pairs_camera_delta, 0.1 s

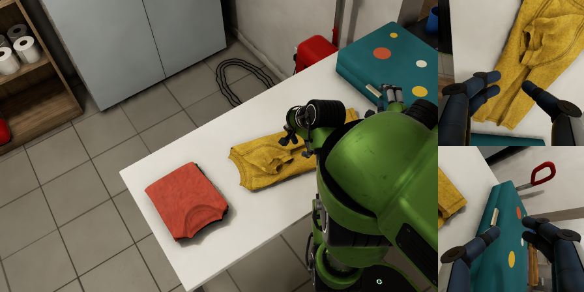R 470 -138 1237, 2 -59 81, 10 -80 -59, 30, tips 0 -24 145, 12 24 147, -12 23 147. L 234 -2 1231, 15 51 85, -64 -61 47, 30, tips 0 24 145, 12 -23 147, -12 -23 147. Base. Camera 1136, -12 -58 -81

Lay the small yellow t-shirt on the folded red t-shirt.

R: position x=+0 y=+3 z=+2 rotation rx=-3.5 ry=-1.7 rz=+7.9 grip=+1 thumb thumb_x=+0 thumb_y=+0 thumb_z=+1 index index_x=+0 index_y=+0 index_z=+0 middle middle_x=+0 middle_y=+1 middle_z=+1 | L: position x=+10 y=-1 z=-2 rotation rx=+0.4 ry=-0.1 rz=-0.5 grip=-1 thumb thumb_x=+0 thumb_y=+0 thumb_z=+0 index index_x=+0 index_y=+0 index_z=+0 middle middle_x=+0 middle_y=+0 middle_z=+0 | base forward=+0 left=+0 turn_left=+0.0
